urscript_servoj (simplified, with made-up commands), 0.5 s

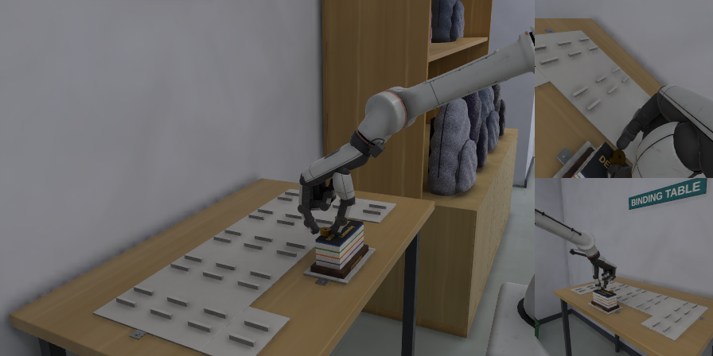R joints -3 -12 127 3 33 -25, 540 64 100, 0 1 -100, 98 19 0, 13, tips 20 43 176, 24 90 177, 9 63 100, -14 58 89, -30 57 80. Torso joints 376. Base. Camera 137 1026 542, 47 -83 -30, -88 -48 -5
servoj([-0.0438, -0.2130, 2.2144, 0.0479, 0.5838, -0.4355])
rq_move(231)
set_thumb([0.020, 0.043, 0.176])
set_index([0.024, 0.090, 0.177])
set_middle([0.009, 0.063, 0.100])
set_ring([-0.014, 0.058, 0.089])
set_little([-0.030, 0.057, 0.080])
set_torso([0.376])
set_base([0.000, 0.000, 0.0000])

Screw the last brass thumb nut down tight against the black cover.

servoj([-0.0436, -0.2134, 2.2153, 0.0484, 0.5822, -0.4355])
rq_move(255)
set_thumb([0.009, 0.058, 0.176])
set_index([0.036, 0.075, 0.176])
set_middle([0.009, 0.063, 0.099])
set_ring([-0.014, 0.058, 0.088])
set_little([-0.030, 0.058, 0.079])
